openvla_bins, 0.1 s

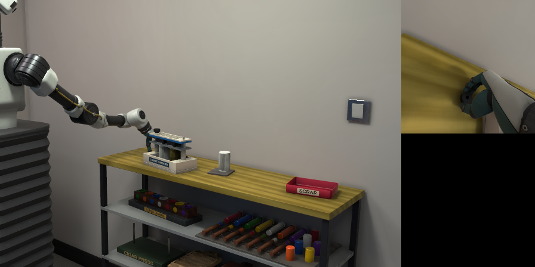R -225 100 2379, -1 98 20, 85 -9 52, 23, tips 14 26 125, 24 63 126, 6 65 125, -10 43 56, -22 42 51. Base. Camera 567, 2 -98 -19

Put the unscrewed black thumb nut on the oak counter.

128 128 128 128 128 128 21 127 122 130 129 131 130 128 131 129 128 128 128 128 128 128 128 128 128
